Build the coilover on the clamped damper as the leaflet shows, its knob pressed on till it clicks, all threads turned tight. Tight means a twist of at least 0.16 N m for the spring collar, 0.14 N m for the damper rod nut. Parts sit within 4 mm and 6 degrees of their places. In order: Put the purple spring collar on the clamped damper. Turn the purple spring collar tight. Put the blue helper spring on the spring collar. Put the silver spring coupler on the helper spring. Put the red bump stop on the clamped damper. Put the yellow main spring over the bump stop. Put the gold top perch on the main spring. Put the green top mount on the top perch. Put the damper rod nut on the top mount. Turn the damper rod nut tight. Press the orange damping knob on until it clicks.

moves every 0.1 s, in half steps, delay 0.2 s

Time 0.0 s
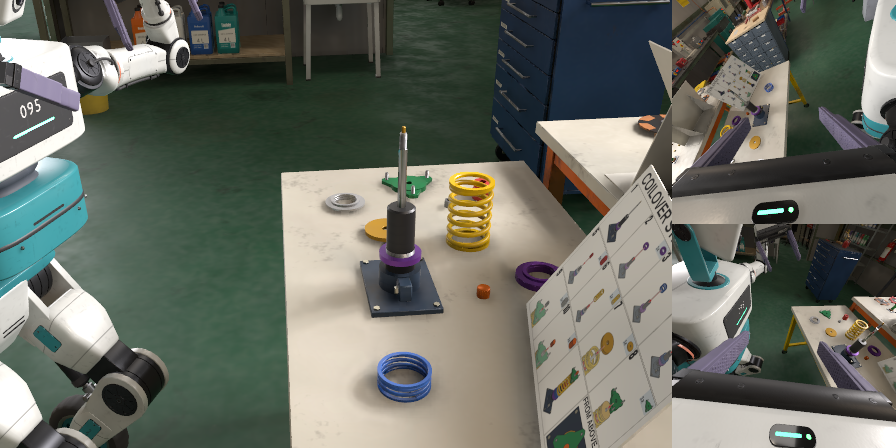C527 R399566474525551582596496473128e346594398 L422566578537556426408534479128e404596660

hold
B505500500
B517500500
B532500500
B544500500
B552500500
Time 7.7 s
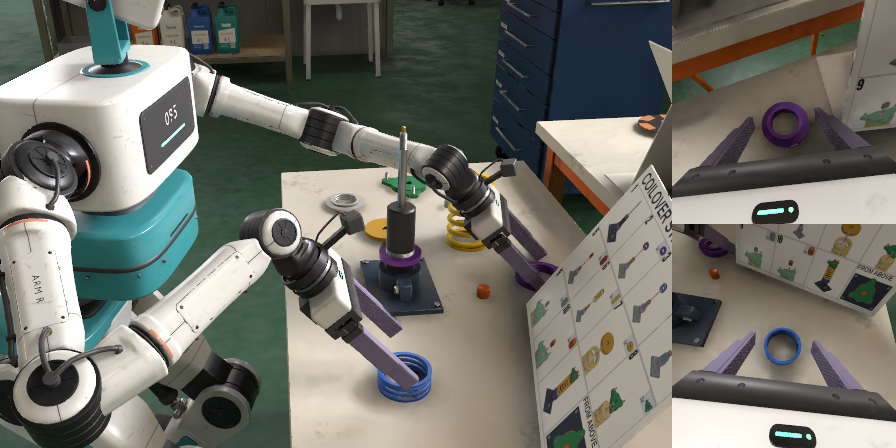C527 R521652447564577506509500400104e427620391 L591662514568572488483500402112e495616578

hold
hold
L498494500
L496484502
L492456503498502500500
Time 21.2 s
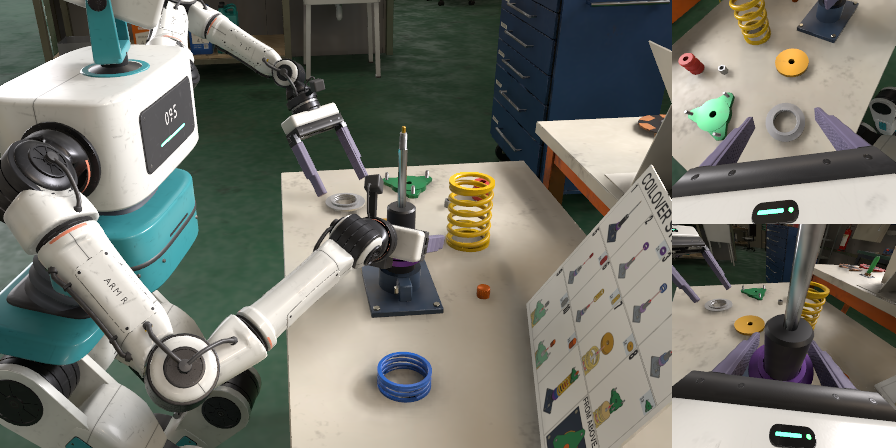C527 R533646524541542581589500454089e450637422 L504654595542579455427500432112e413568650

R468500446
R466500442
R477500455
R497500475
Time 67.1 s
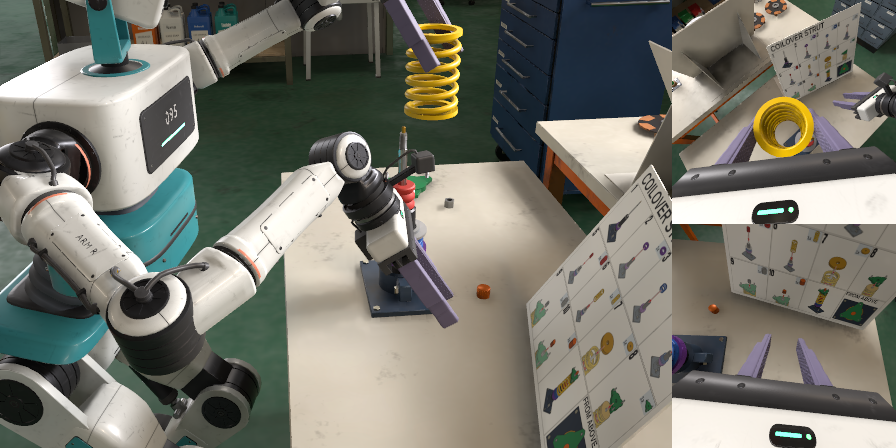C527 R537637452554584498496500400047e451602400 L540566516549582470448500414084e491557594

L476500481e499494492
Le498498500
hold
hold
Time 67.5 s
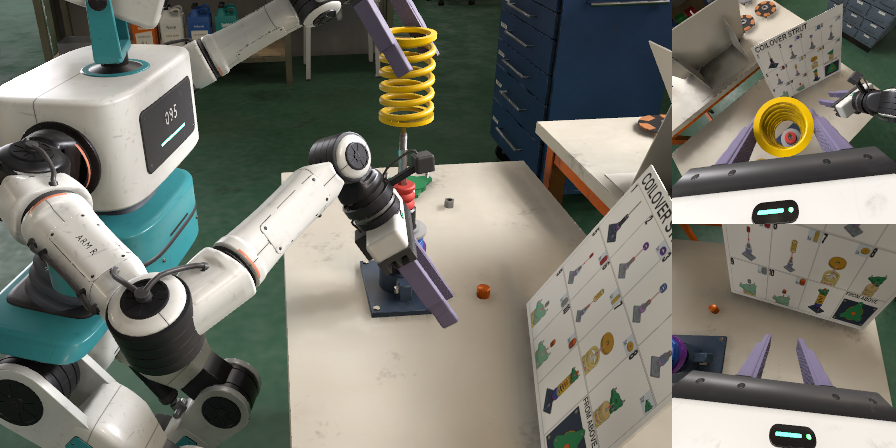C527 R537637452554584498496501400047e451602400 L531566508550581470447501415084e491555589

hold
L496504500500500502500
L496518502
L498540502
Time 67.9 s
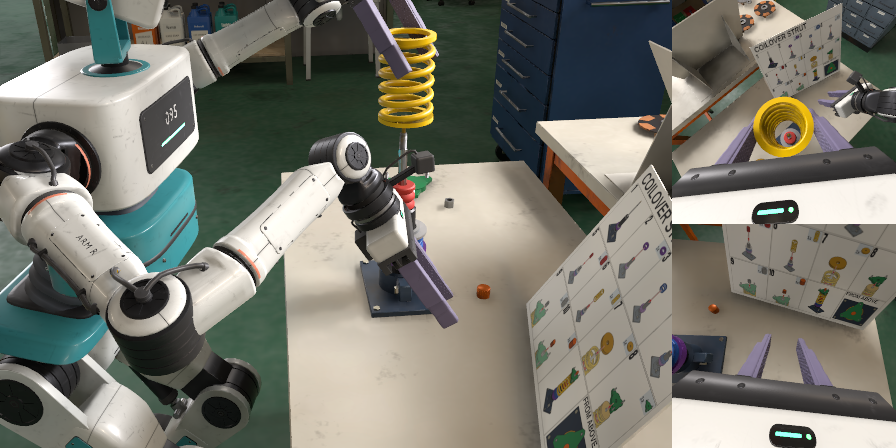C527 R537637452554584498496501400047e451602400 L531566507549582470447500415084e491555589

L498560502500500502500
L498580502
L498592502
L496596502
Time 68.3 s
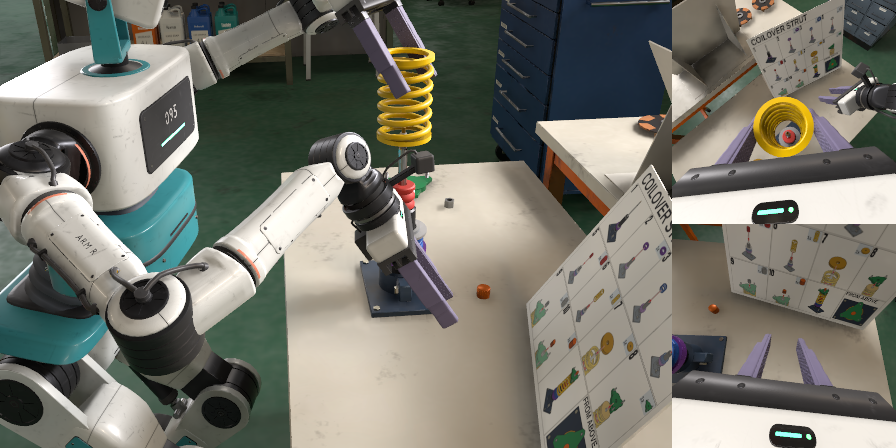C527 R537637452554584498496501400047e451603400 L530576507548582469447500415084e493560592

L496594502502500502500
L498586502
L498574500
L496552502
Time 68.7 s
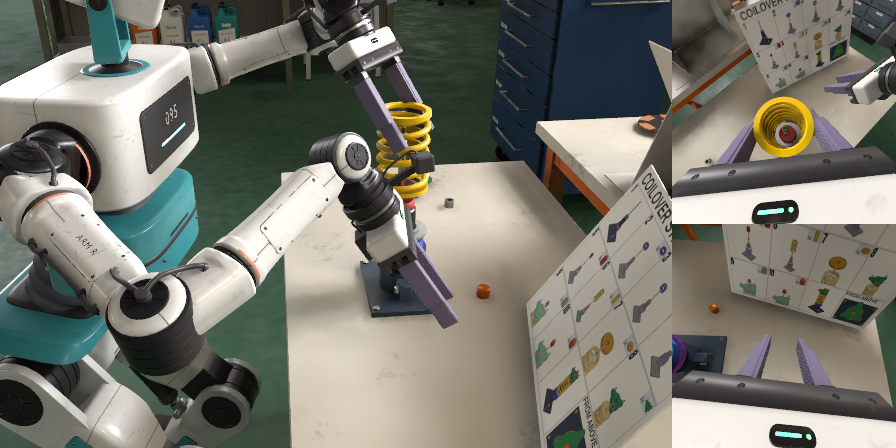C527 R537637452554584498496501400047e451603400 L530598508548582470447500415084e495572597

L496532502
L498518500
L498510500
L498504502
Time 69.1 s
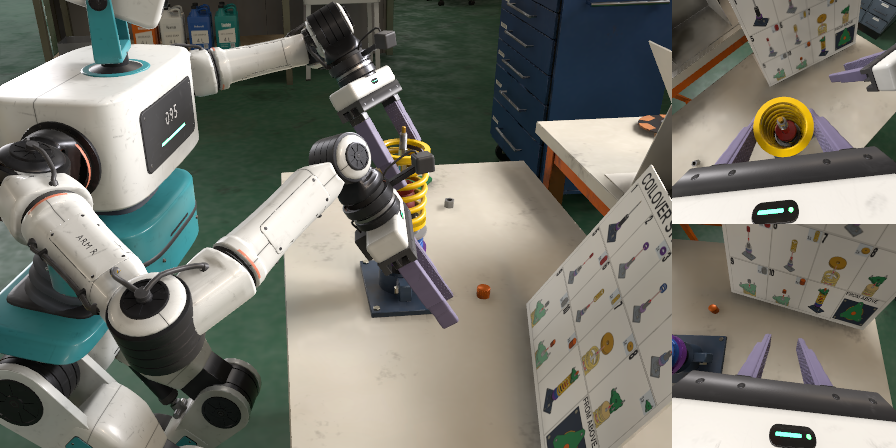C527 R537637452554584498496501400047e451602400 L530612508548582470447499415084e496579600

L498502502
hold
hold
L500502500500500500518
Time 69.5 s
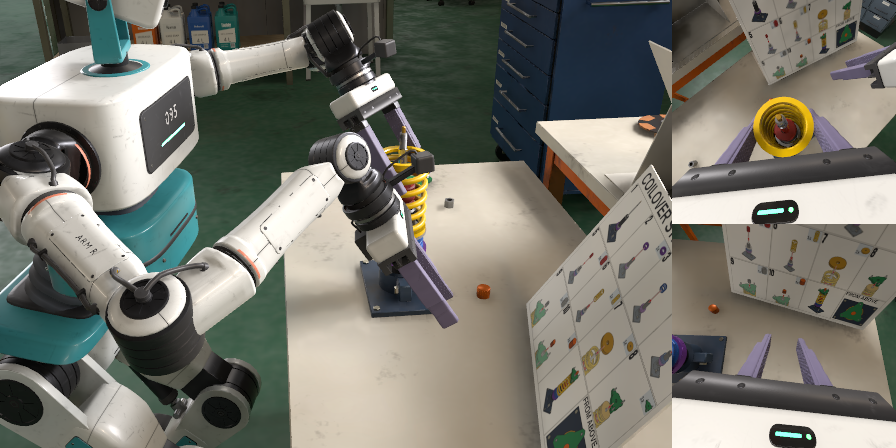C527 R537637452554584498496500400047e451602400 L530614508548582470447500415084e496580600

hold
hold
hold
hold
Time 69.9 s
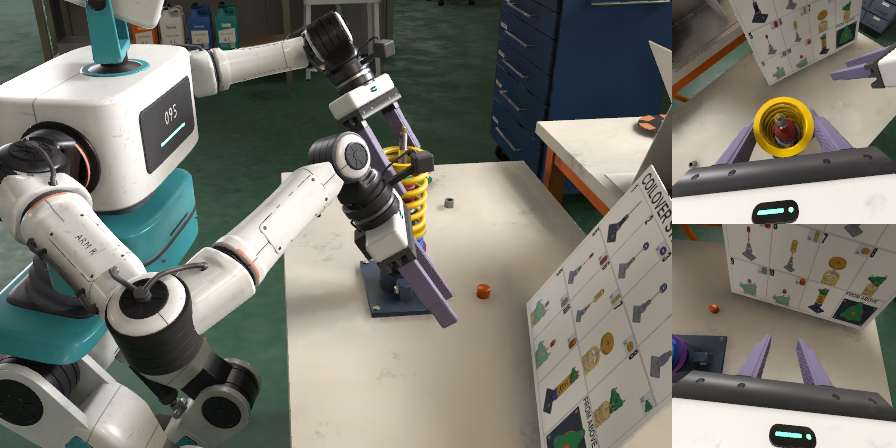C527 R537637452554584498496500400047e451602400 L530614507548582470447500415093e496580600

hold
L498500502
L494494503
L487486509
L474472517
L463462526500500500510
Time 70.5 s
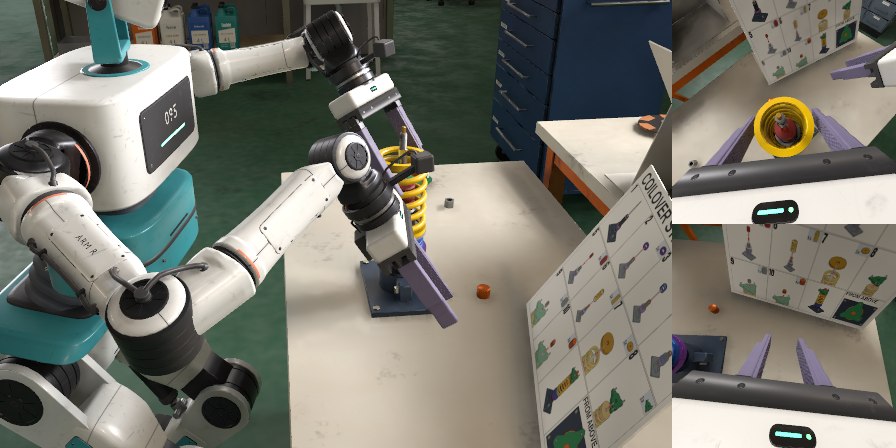C527 R537637452554584498496501400047e451603400 L530614508548582470447500415102e496580600

L453464543
L449472561502502502500e473482555
L455498579502504502500
L463526592502506502500
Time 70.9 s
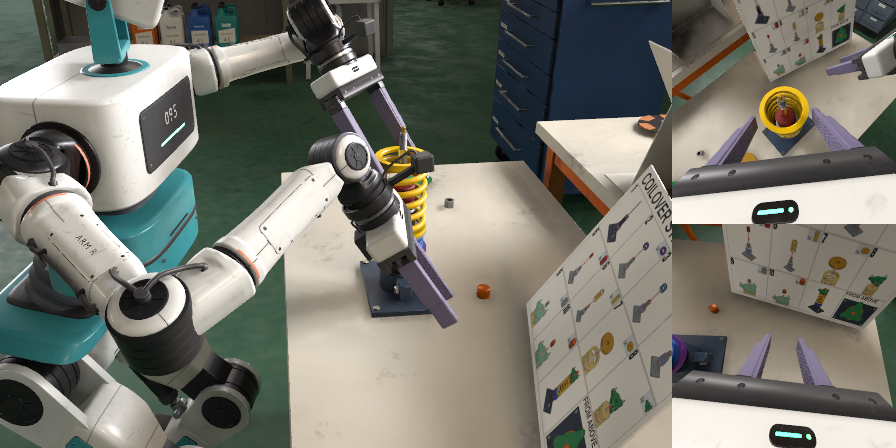C527 R537637452554584498496501400047e451603400 L522606514548582469447500415102e493577605

L481554596502506504500
L495574592504506504500
L508586587504506502500
L515592580502506502500
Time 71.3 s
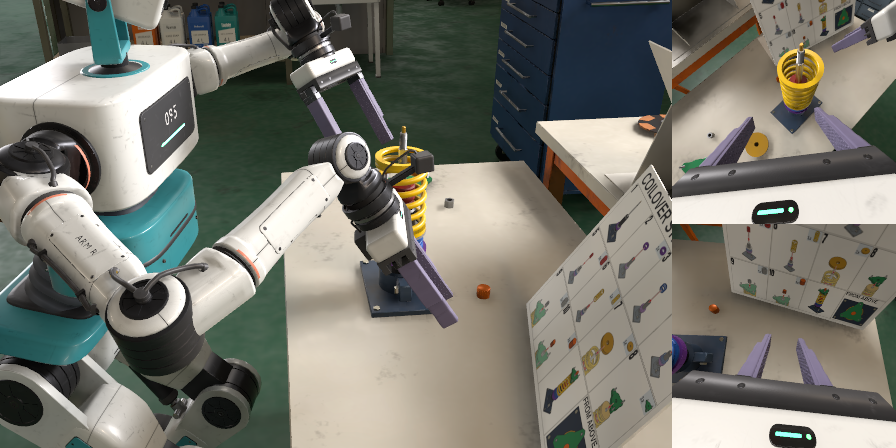C527 R537637452554584498496501400047e451603400 L514611533546583468444499417112e482581625

L520598573502506504500
L523600565502506502500
L526596553502504500500
L525588541502502500500
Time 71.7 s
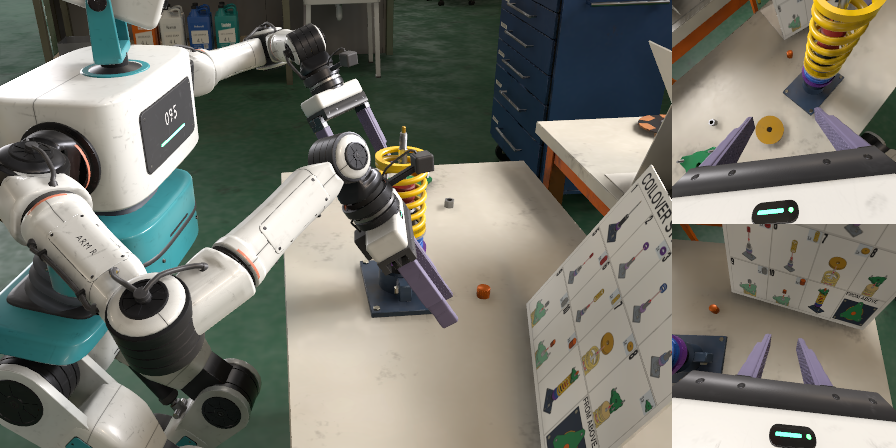C527 R536636452554584498496501400047e451603400 L517632551543584467440499420112e462591642

L521566525
L515540510
L508518503
L502506500500500500500
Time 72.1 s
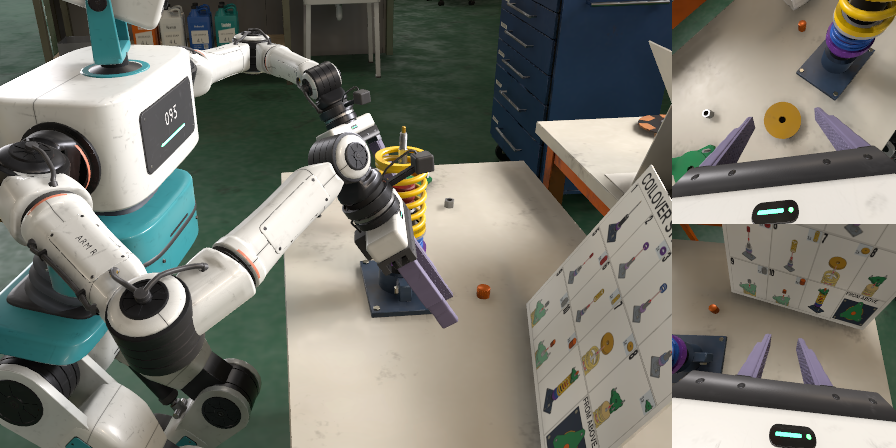C527 R537637452554584498496501400047e451603400 L522650560541585467437500422112e454594646

hold
hold
L504508496
L511520493
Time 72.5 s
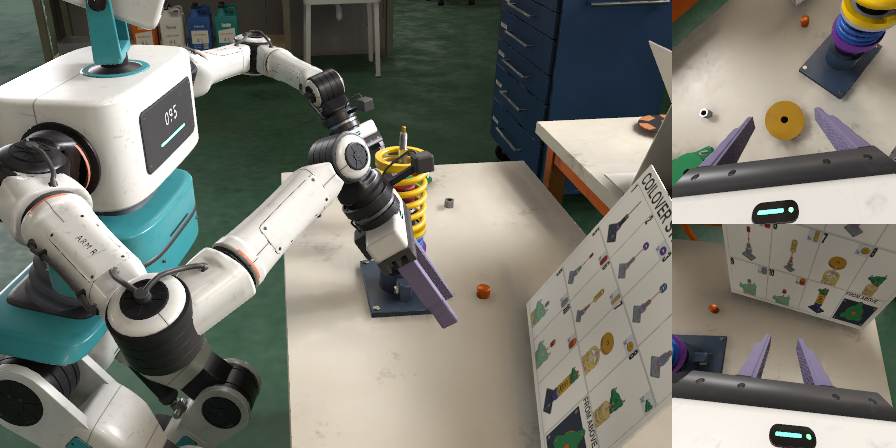C527 R537637452554584498496500400047e451603400 L523653561541585467438500422112e455594646

L513532491e517506490
L511536491
L507526495500500500500
L500518498
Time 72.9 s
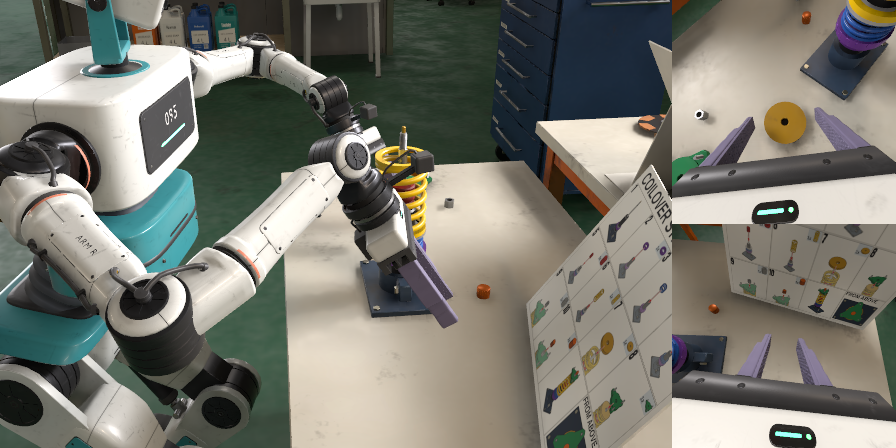C527 R537637452554584498496500400047e451603400 L525657560541585467438500422112e457595645

hold
hold
hold
L500500500500500500463
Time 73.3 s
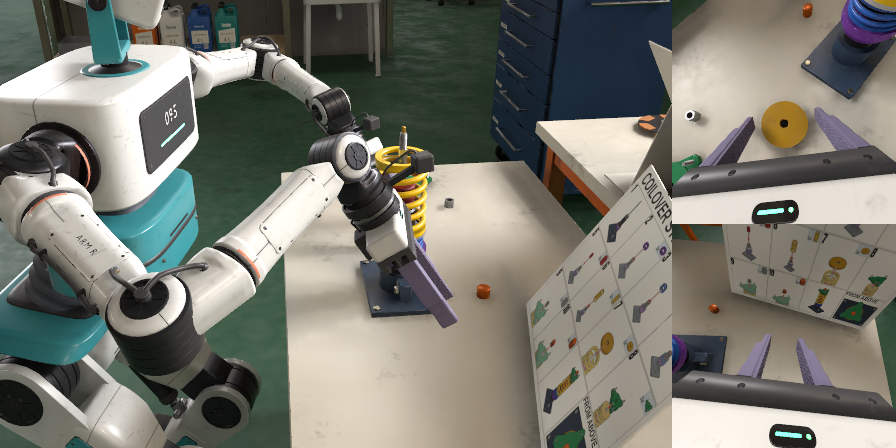C527 R537637452554584498496500400047e451603400 L526662559541585467438500422112e458597644

hold
hold
hold
hold
hold
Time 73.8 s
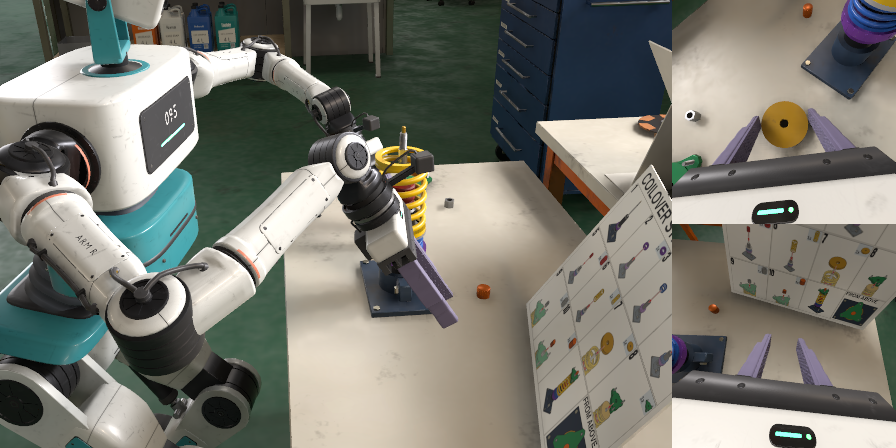C527 R537637452554584498496501400047e451603400 L526662559541585467438500422085e458597644

L500496500
L500488500
L498468496
L495442489
L492418481
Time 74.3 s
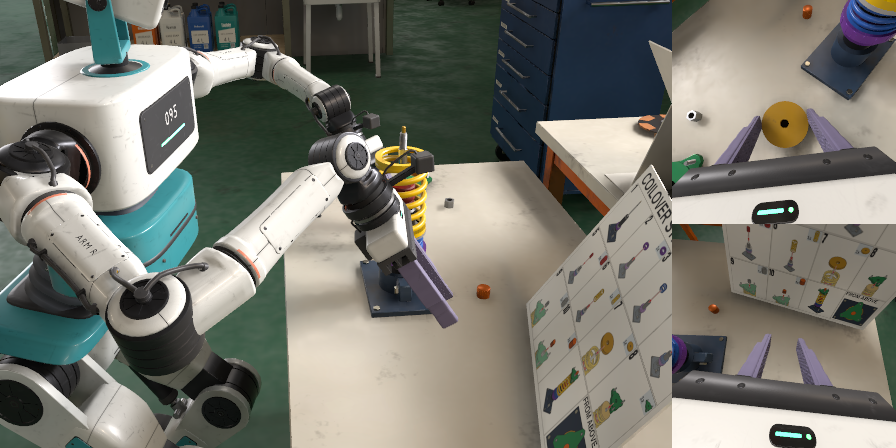C527 R537637452554584498496500400047e451603400 L526660559541585467438500422085e458596644

L489402471500502500500
L484394462500504500500
L483392458e543472475
L483394454500502500500e552466468
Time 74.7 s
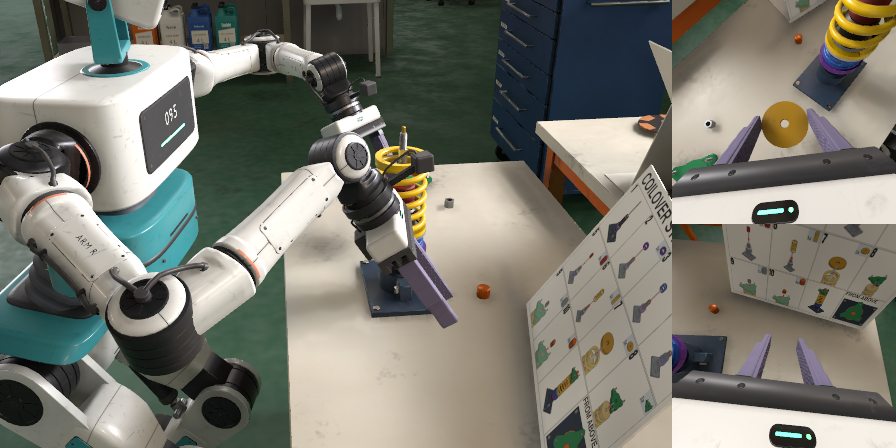C527 R537637452554584498496500400047e451603400 L524641554541585467437500422085e461593643

L483394452500504500500e553464460
L486396450500504500500
L484398448500504500500
L484400444
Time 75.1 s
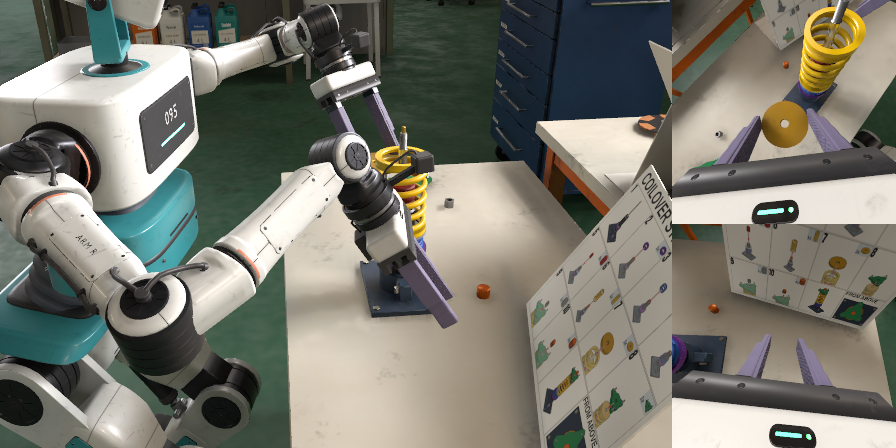C527 R537637452554584498496500400047e451603400 L520617544540585466435500424085e472586636

L487402438500502500500
L489410434
L493424435498502498500e528442433
L496444445498502498500
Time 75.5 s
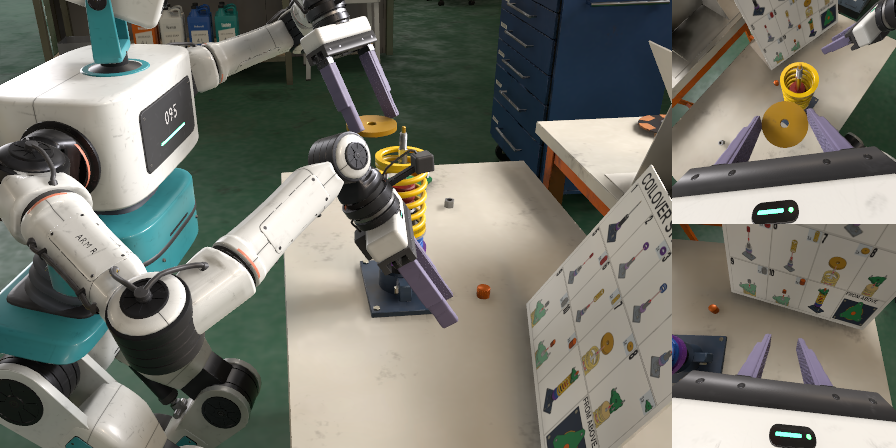C527 R537637452554584498496500400047e451602400 L517595531539585466434500425085e484575621

L500466462
L503484478
L501494490
hold
